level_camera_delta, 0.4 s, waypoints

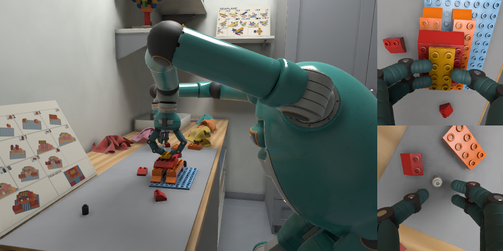R -126 281 1281, 11 99 -8, 47 -12 -87, 31, tips 0 -25 145, 12 23 147, -12 23 147. L -71 247 895, -2 100 1, 99 2 -17, 22, tips 0 22 130, 12 -17 130, -12 -17 130. Base. Camera 338, 0 16 99, 100 -1 0

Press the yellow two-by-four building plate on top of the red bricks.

R500500500500500500501t500500500i500500500m500500500 L499504500501500500486t500492496i500506498m500505498 B500500500
